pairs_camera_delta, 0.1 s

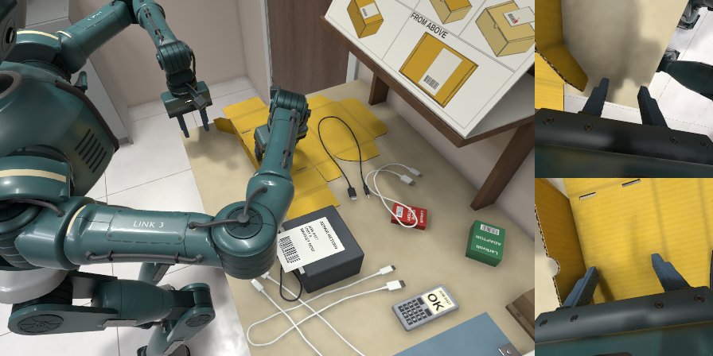R 20 -71 857, -10 31 95, 91 -36 21, 80. L -191 -131 916, 8 65 75, -91 35 -21, 44. Base. Camera 624, -8 -65 -75

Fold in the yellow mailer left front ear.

R: position x=-3 y=+9 z=+9 rotation rx=+0.0 ry=-0.1 rz=-0.1 | L: position x=+6 y=-2 z=+1 rotation rx=+0.0 ry=-0.2 rz=-0.2
